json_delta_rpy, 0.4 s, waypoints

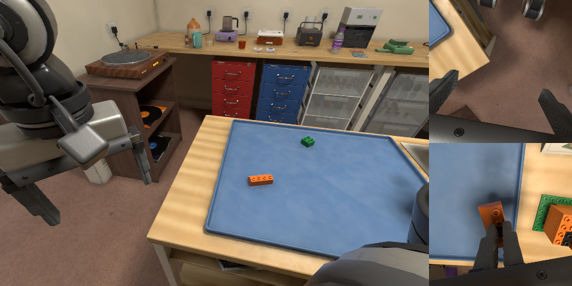R 49 -651 926, 1 1 -100, -49 -87 -1, 8. L 342 -9 997, 0 0 -100, 0 100 0, 110. Base. Camera 112 -47 1224, 65 -43 -62, -55 -84 0

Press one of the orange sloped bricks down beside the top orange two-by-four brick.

{"right": {"position": {"x": -82.6, "y": -57.2, "z": 10.3}, "rotation": {"roll": -0.2, "pitch": 0.2, "yaw": -16.0}, "grip": 0.00}, "left": {"position": {"x": 0.0, "y": -0.1, "z": 0.2}}, "base": {"forward": 0.0, "left": -0.1, "turn_left": 0.0}}
